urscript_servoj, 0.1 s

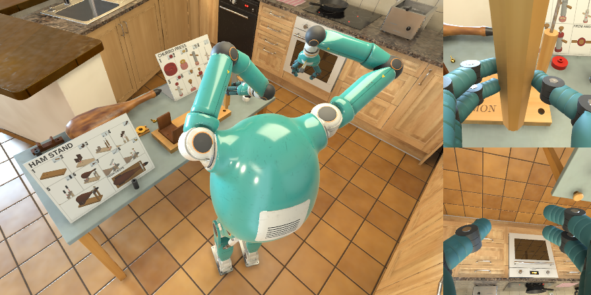R joints 111 97 -67 129 -79 106 -168, 353 -342 1178, 30 -28 -91, 72 70 2, 52, tips 0 -35 145, 12 34 146, -12 34 146. L joints 138 6 -116 95 -103 91 52, 489 -30 1070, 82 45 -36, 48 -88 -1, 27, tips 0 21 145, 12 -24 146, -12 -23 146. Torso joints 481. Base. Camera -493 333 1788, 63 -22 -75, -28 -96 5
servoj([1.9428, 1.6851, -1.1684, 2.2529, -1.3777, 1.8437, -2.9333]) # right
rq_move(151) # right
set_thumb([0.000, -0.035, 0.145]) # right
set_index([0.012, 0.034, 0.146]) # right
set_middle([-0.012, 0.034, 0.146]) # right
servoj([2.4086, 0.0967, -2.0180, 1.6636, -1.8000, 1.5887, 0.9039]) # left
rq_move(200) # left
set_thumb([0.000, 0.021, 0.145]) # left
set_index([0.012, -0.024, 0.146]) # left
set_middle([-0.012, -0.023, 0.146]) # left
set_torso([0.481])
set_base([0.000, 0.000, 0.0000])

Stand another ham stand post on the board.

servoj([1.9444, 1.6860, -1.1672, 2.2546, -1.3761, 1.8450, -2.9321]) # right
rq_move(150) # right
servoj([2.2945, 0.0350, -2.0960, 1.5117, -1.8743, 1.5266, 0.8723]) # left
rq_move(230) # left
set_thumb([0.000, 0.000, 0.136]) # left
set_index([0.012, -0.004, 0.140]) # left
set_middle([-0.012, -0.005, 0.139]) # left
